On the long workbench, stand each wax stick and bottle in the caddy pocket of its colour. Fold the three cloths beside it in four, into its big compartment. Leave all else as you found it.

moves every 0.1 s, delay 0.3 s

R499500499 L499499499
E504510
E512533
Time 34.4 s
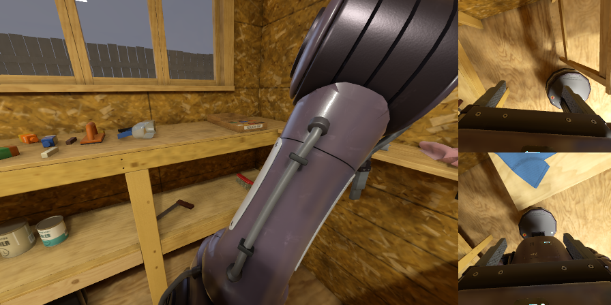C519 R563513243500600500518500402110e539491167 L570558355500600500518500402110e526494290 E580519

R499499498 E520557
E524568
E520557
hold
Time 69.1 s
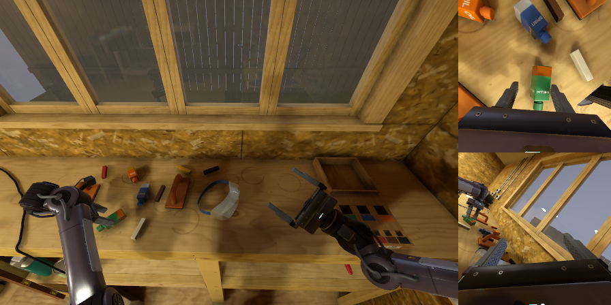C543 R536603327419472551554431548110e627565256 L390654332526594523572497431060e431624261 E500543

hold
L500496497501500501500
L499495500502500502500
L498492501503500503500
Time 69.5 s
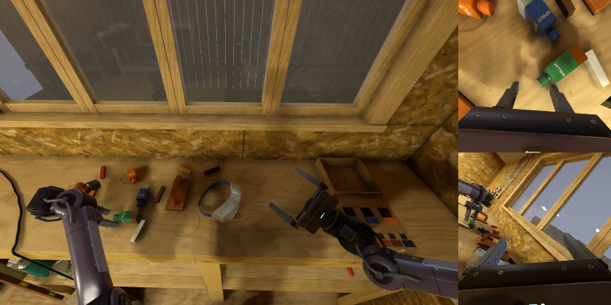C543 R537602326419473552554431549110e630564251 L392659331524594525572499431060e437624257 E500543

R499500500 L498489500505500504500
L498484499506502505500
L500482499506503506500
L504483499505506507500
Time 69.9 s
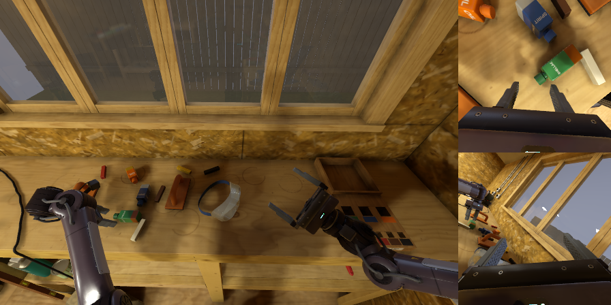C543 R537603326419473552554431549110e629565253 L392656331522594527572504431060e438625257 E500543

L507486499503508507497
L509488499502510508500
L510489499501511508500
L511490499500511508500
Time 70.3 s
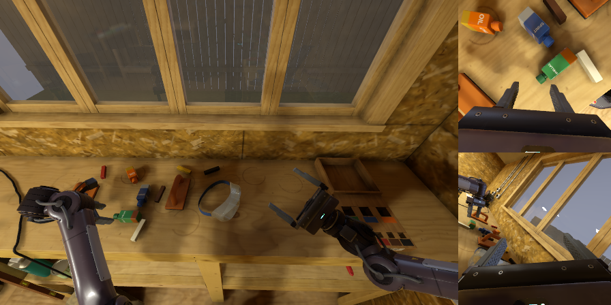C543 R537602326419473552554431548110e629565252 L392649331515593535567516428060e440626254 E500543

L512492498500512508500
L512494498499512507500
L511496499498512507500
L511498499497512508500
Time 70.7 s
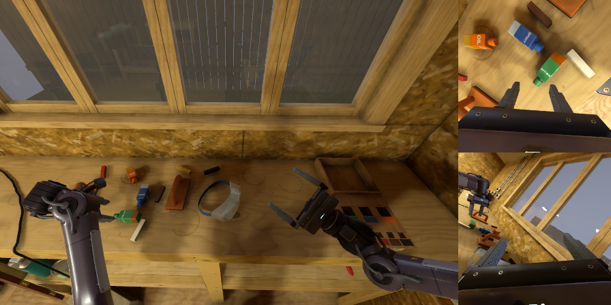C543 R537603326419473552554431549110e629565252 L397644331508594534552525418057e439627249 E500543

L511500499497512508500e486499492
L510501498497511507500
L510500499497511507500
L511500499497512508500
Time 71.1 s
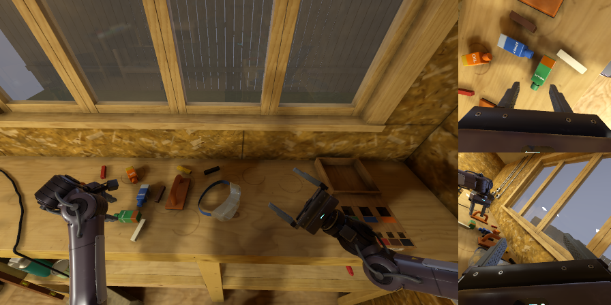C543 R537603326419473552554431549110e629565252 L402642331503595530533528410057e436627245 E500543

L510500499497511507500
L508500499497509506500
L506500499497508505500
L504500499498506503500
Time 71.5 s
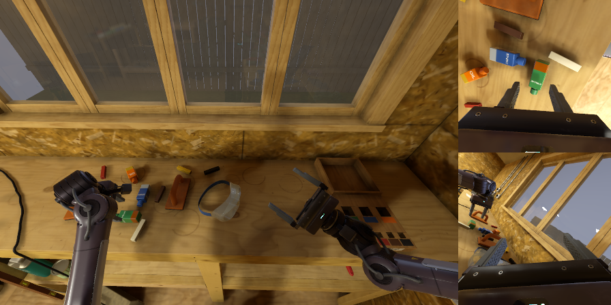C543 R537603326419473552554431549110e629565252 L407643331496597525512525404057e430627241 E500543

L502500499499503502500
L501500498
hold
hold
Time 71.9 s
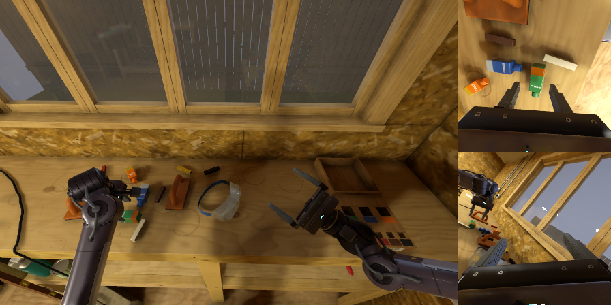C543 R537603326419473552554431549110e629565252 L410643331491597522499522402057e426626240 E500543

hold
L500501500500500499496
L500502500499500499500
L499504500497500498500
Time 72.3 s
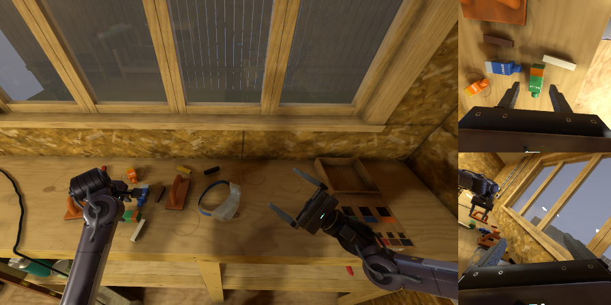C543 R537603326419473552554431549110e629565253 L411643331490597521498521402057e425626240 E500543

L499506500496501498500
L499508500495501498500
L499509500494500497500
L499510501493500497500
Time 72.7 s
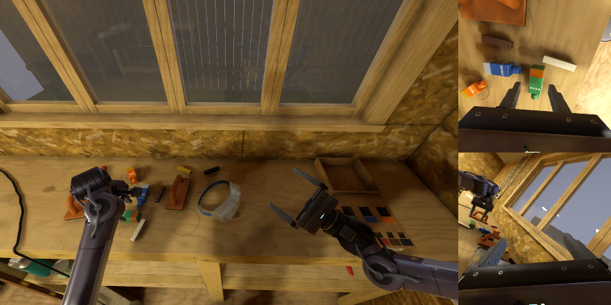C543 R537603326419473552554431549110e629565253 L411645331493598518498518402053e426626241 E500543

L499509501494500497500
L499510500495500497500
L499511499496500498500
L499513499497500499500
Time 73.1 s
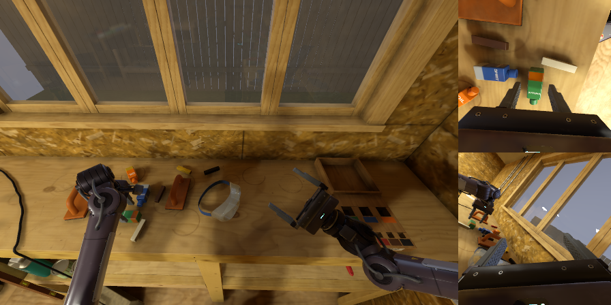C543 R537603326419473552554431549110e629565252 L411649332497600509498509400053e426625245 E500543

L500514499498500499500
L500513499498500499500
L500511498
L500508499
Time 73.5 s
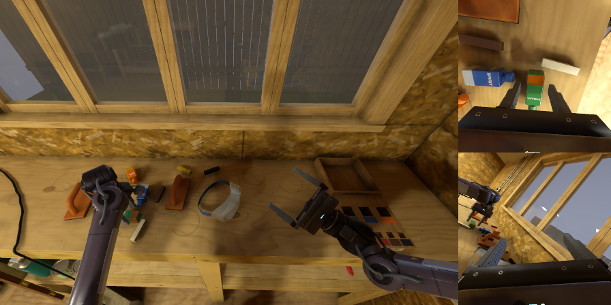C543 R537603326419473552554431549110e629565252 L410655332500600503498503400053e428625248 E500543

L500505499499500500500
hold
hold
hold
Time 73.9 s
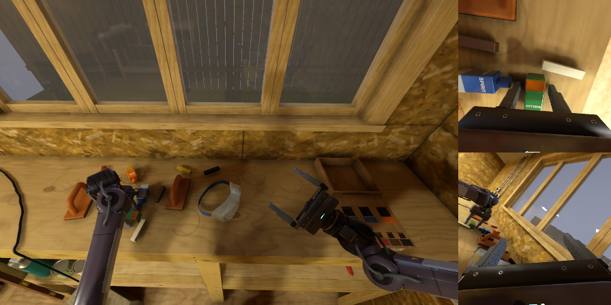C543 R537603326419473552554431549110e629565252 L411659332500600501498501400053e430626248 E500543

L499499499501500500496
hold
hold
hold
hold
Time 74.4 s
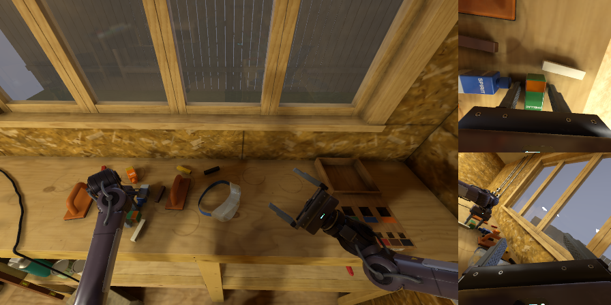C543 R537603326419473552554431549110e629565252 L411659332500600501498501400053e430626248 E500543

L500500499500500500496
hold
L499500498500500500496
hold
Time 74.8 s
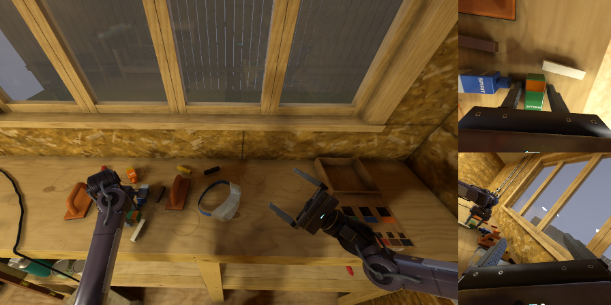C543 R537603326419473552554431549110e629565252 L411659332500600501498501400049e430626248 E500543

L499499499500500499496
hold
L500499499500500500496
hold
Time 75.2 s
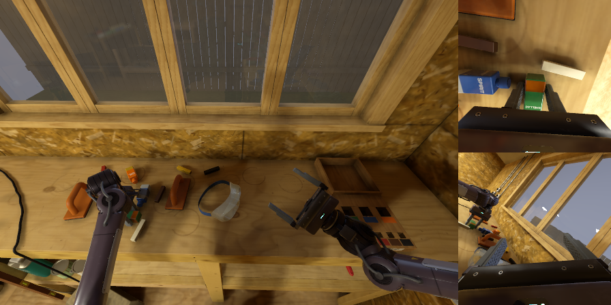C543 R537603326419473552554431549110e629565252 L411660332500600501498501400041e430626248 E500543

L499500499500500500496
hold
L500500499500500500496
hold
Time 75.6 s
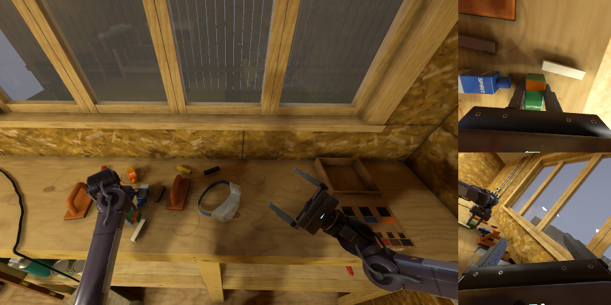C543 R537603326419473552554431549110e629565252 L411659332501600501498501400032e430626248 E500543

hold
L499497499501500500500
R499500499499500500500 L499493500502500501500
R499500499498500500500 L499486501504500501500
R499499499498500500495 L499479502506500502500e494499499
R500499499497500499500 L499473504509500503500e493499498
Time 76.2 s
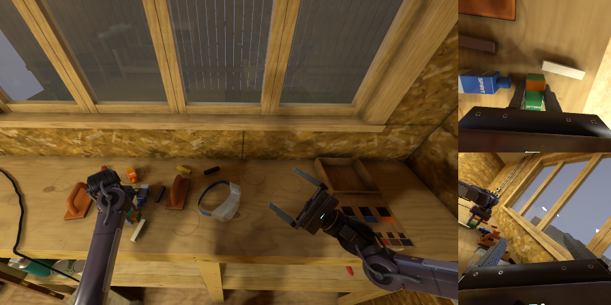C543 R537603326419473552554431549110e629565252 L411659332501600501498501400032e430626248 E500543

R500500500495500499493 L498469507512501503500e497500497
R499500500494499499500 L499467510514501504500
R499500500494499499497 L501468511515502505500
R500500501493500499500 L505473512513504505500
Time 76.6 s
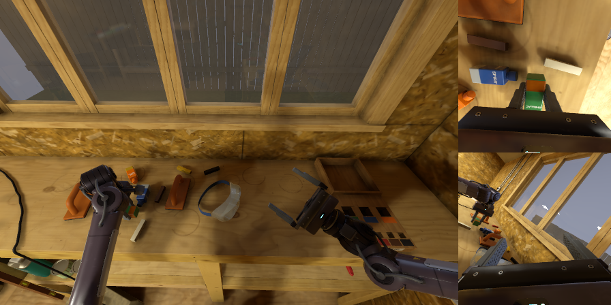C543 R537603326419475553554433551110e630564251 L410650334497599510498510401032e428626247 E500543

R500500501491500499500 L508478513511507506500
R499500501490499499500 L513483513508511507500
R499501501490499499495 L517488512505513507500
R499501502489499498500 L520491512504514508500
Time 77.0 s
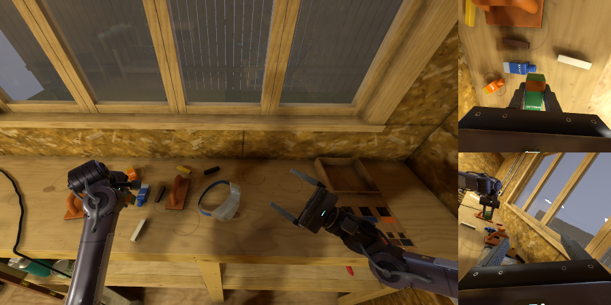C543 R537603327418481554553438558100e630562248 L411637339492595531493530405032e428626245 E500543

R499501502488499498500 L521492512503516508500
R499501501487499498500 L522492511503516508500
R500501501486499498495 L524493510503516508500
R500501501484499498500 L525493509503516508500
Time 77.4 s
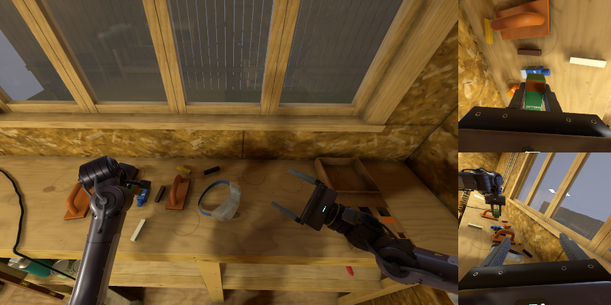C543 R537604329417492555551447568095e631559244 L419631345488590541471537412032e428626246 E500543

R499501501484499498500 L526493508503516508500
R499502502483499497500 L527494507503516508500
R499502502482499497496 L527494507503516508500
R499501502482499498500 L527493506503516507500
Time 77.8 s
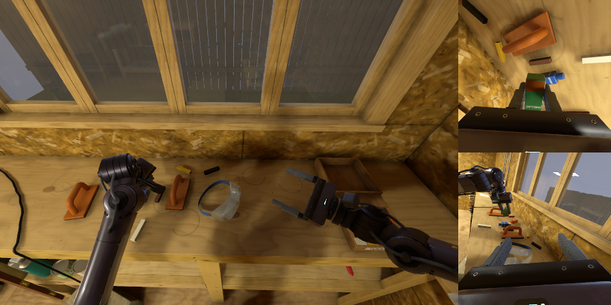C543 R537605330416506554548463579090e632557239 L430628350488587548446535424032e428626247 E500543

R498501501482499498497 L528493505504516507500
R499501501482499497500 L530494503504517507500
R499501500482499497500 L530495502504517507500
R499501500483498498500 L531495501504516507500
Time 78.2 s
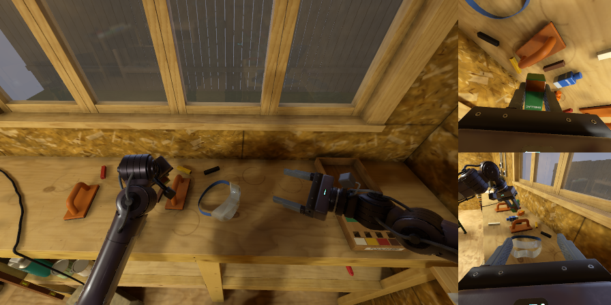C543 R537606331416523549546484587086e632555237 L442626354490583554425529441032e428625249 E500543

R498501500483498498495 L531495500504516507500
R498501501482499497500 L531496498503516507500
R498500501482499497500 L532496496503516506500
R499500500483499498500 L532496495504517506500
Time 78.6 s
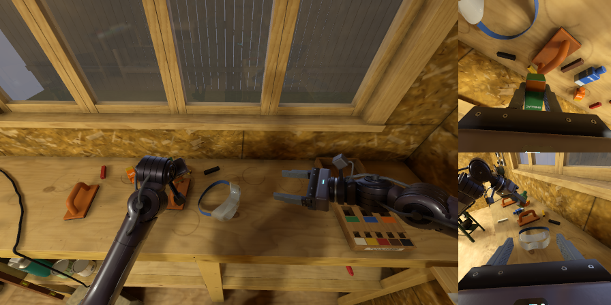C543 R537607332416538539544507589083e632555241 L456624356495579561409522464032e428625250 E500543

R499500499484499498495e497495520 L532496493504517506500
R499500499484499498500 L532497491504517506500
R499499500485499498500 L532498491504517506500
R499500499487499498500 L532499489504516506500
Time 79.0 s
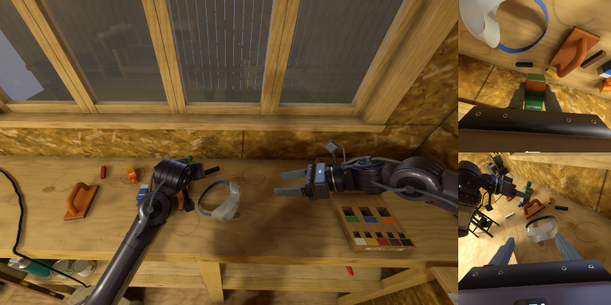C543 R537607332417550525544530585078e631555248 L471622355503575566401513489032e428625251 E500543

R499499499488499498495 L532499488504516506500
R499499499488499498500 L532499485504517505500
R498500499489499499500 L532499483504517505500
R498500499491499499500 L531500482504517505500e502500503
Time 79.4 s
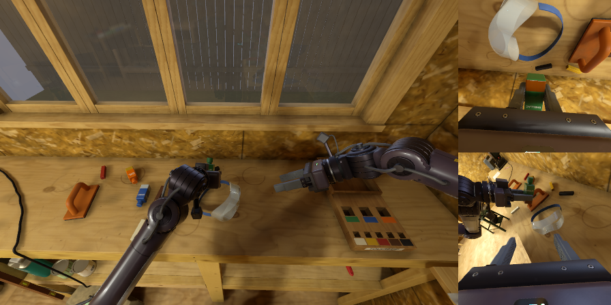C543 R537607333418557512544547577073e629553256 L486622351513572568401503515032e428625251 E500543

R499499499492499499496 L531501481504517505500
R499499499492499499500 L529502479504517505500
R499499499493500499497 L529502478504517505500
R499499499494500499500 L528503476504517505500e504500502
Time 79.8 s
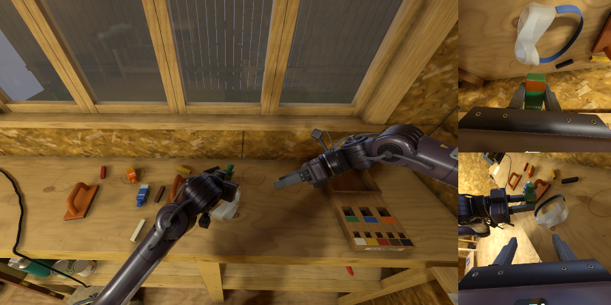C543 R537608333419559500544559568068e626552262 L500622344524570568409493540032e428625252 E500543

R499499498495499499500 L527503475503517505500e504500505
R498499498496499499500 L523503478503515504500
R499499499497500499495 L518503482502512503500
L512502487501508502500
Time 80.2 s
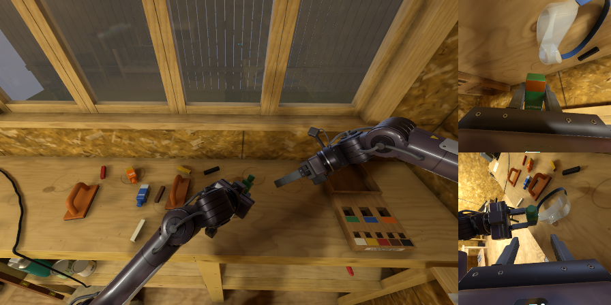C543 R537607333420560493544566561061e625551266 L514623335536568564423483562032e427624253 E500543

R498499498499500500500 L507500492501505501500
L503500495
R499500499
hold
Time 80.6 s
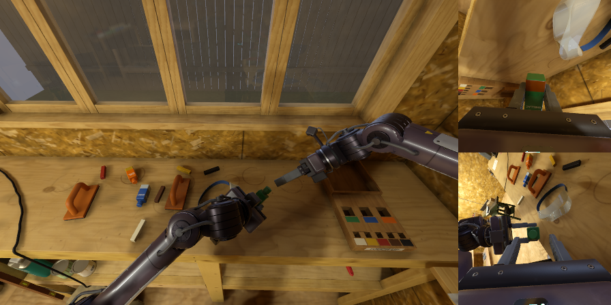C543 R537607333421560490544568558056e624551268 L522625327544568559437476574032e428624255 E500543

hold
hold
hold
R498499498
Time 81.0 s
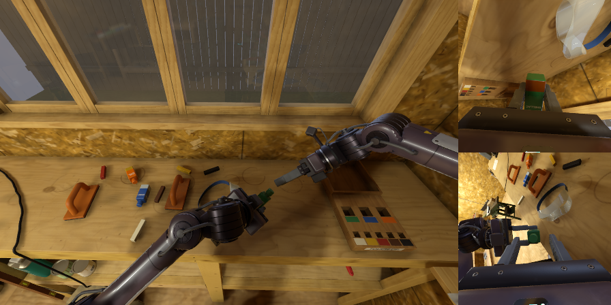C543 R537607333421560490544569558056e623551269 L523625326545568558439476575032e428624255 E500543

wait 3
R497501498
R496502497
R493504495
R490507494
R487510493
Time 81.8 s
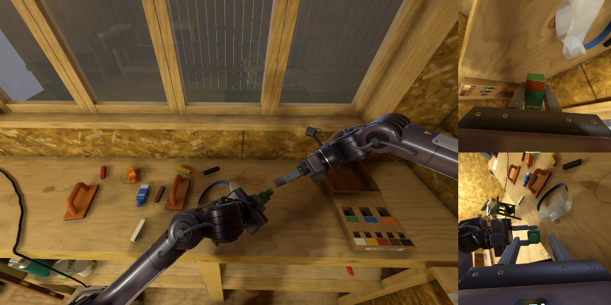C543 R537608333421560490544568558056e623551269 L523625326544568558439476575032e428624255 E500543

R486512492
R485513492501500499500e497502505
R485513492e497501506 L499499499
R487511492 Le503501500
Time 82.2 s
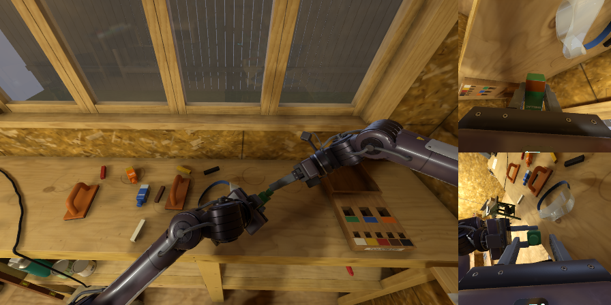C543 R533611331421560489544569558056e623552269 L523625326544568558439476575032e428624255 E500543

R489509494
R493505496
R495502497
R497501497
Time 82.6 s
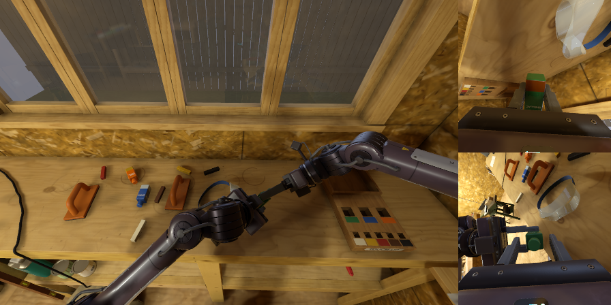C543 R527617328421561490545568558056e623554271 L523625327544568558439476575032e428624256 E500543

hold
hold
R499499499500500500496
hold
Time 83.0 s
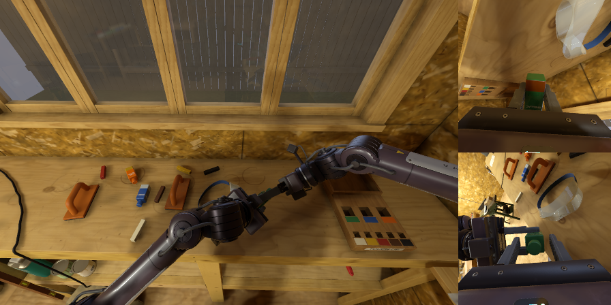C543 R525619327421561490545568558056e622555271 L523625327544568558439476575032e428624255 E500543

hold
hold
R499499499500500499496
hold
R499499499500500500496
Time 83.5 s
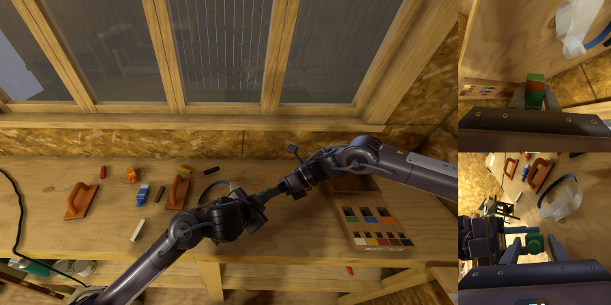C543 R525619327421561490545568558052e622555271 L523625327544568558439476575032e428624255 E500543

hold
R499500498500500500496
hold
R499499499500500500496
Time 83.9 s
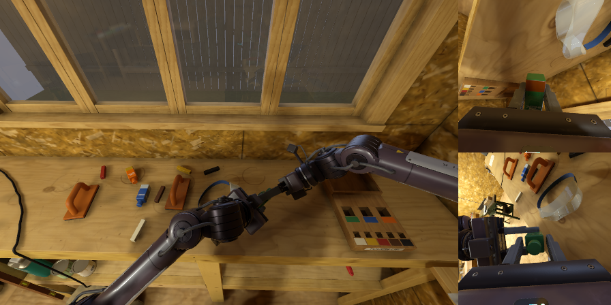C543 R525619327421561490545568558044e622555272 L523625327544568558439476575032e429624255 E500543

R499499499
R499499499500500500496
hold
R499499498500500500496
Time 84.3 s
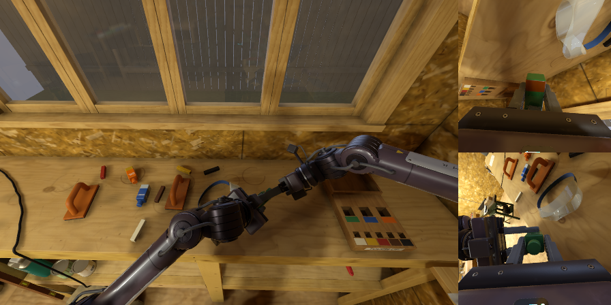C543 R525619327421561490545568558036e622555271 L523625327544568558439476575032e428624255 E500543

hold
R498499499500500500496
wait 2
L499499499500500500524
R499499498
